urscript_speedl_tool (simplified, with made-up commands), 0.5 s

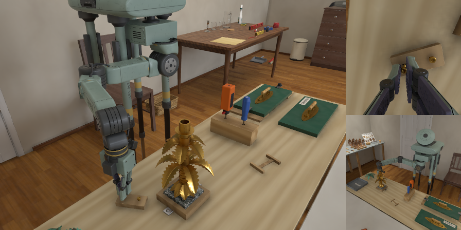R -157 559 545, 0 100 0, 90 0 -45, 8. Base. Camera 1367, 0 48 88, 100 1 0

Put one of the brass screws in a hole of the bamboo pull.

speedl(in_tool([0.123, 0.017, -0.161, 0.00, -0.01, -0.02]), a=5)
rq_move(241)
set_base([0.000, 0.000, 0.000])
